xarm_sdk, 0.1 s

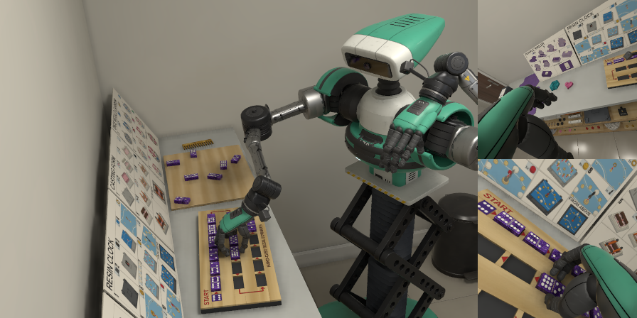R 577 -56 38, 1 -2 -100, 87 -49 2, 29, tips 15 24 124, 24 67 126, 7 68 126, -10 42 56, -22 41 51. L 340 332 419, 3 -1 -100, -100 -1 -3, 96, tips 15 12 123, 21 -106 124, 4 -106 125, -13 -107 122, -28 -104 102. Base. Camera 1195 1042 992, -46 -76 -46, -84 54 -7
right.set_servo_cartesian([577.3, -56.0, 38.4, 179.1, 0.6, 60.7])
right.set_gripper_position(255)
right.move_thumb(15.0, 23.9, 124.2)
right.move_index(24.2, 67.5, 125.5)
right.move_middle(6.7, 67.9, 126.0)
right.move_ring(-10.4, 42.4, 56.1)
right.move_little(-22.0, 41.5, 50.7)
left.set_servo_cartesian([340.3, 332.1, 418.6, -178.3, -0.4, -89.4])
left.set_gripper_position(850)
left.move_thumb(15.1, 12.0, 123.1)
left.move_index(21.1, -105.7, 124.2)
left.move_middle(4.0, -106.2, 125.3)
left.move_ring(-12.5, -106.9, 121.5)
left.move_little(-28.1, -104.4, 102.2)
base.move(0.0, 0.0, 0.0)

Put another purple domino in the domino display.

right.set_servo_cartesian([577.5, -55.9, 49.0, 179.0, 0.6, 60.7])
right.set_gripper_position(345)
right.move_thumb(15.0, 18.9, 124.2)
right.move_index(24.2, 71.4, 125.6)
right.move_middle(6.7, 72.9, 125.0)
right.move_ring(-10.4, 40.4, 62.1)
right.move_little(-22.0, 40.5, 54.7)
left.set_servo_cartesian([340.3, 332.1, 418.7, -178.3, -0.3, -89.4])
base.move(-0.1, 0.0, 0.0)
